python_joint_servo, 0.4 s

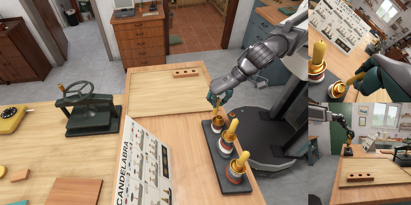R joints -46 90 31 -23 -61 41, 509 409 1000, 0 0 -100, 98 19 0, 13, tips 15 33 122, 23 60 122, 6 61 123, -8 28 64, -17 31 56. Torso joints 697. Base. Camera 650 913 1532, 17 -67 -72, -98 -15 -9
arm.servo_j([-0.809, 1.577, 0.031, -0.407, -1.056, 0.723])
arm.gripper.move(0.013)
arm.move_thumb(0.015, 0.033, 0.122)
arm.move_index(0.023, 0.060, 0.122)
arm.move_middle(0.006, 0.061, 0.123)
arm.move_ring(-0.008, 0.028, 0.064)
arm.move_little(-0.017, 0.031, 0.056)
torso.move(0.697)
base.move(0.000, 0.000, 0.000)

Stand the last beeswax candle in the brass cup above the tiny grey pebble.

arm.servo_j([-0.802, 1.581, 0.032, -0.360, -1.071, 0.709])
arm.gripper.move(0.000)
arm.move_thumb(0.015, 0.045, 0.118)
arm.move_index(0.023, 0.056, 0.121)
arm.move_middle(0.006, 0.053, 0.120)
arm.move_ring(-0.008, 0.029, 0.063)
arm.move_little(-0.016, 0.031, 0.057)
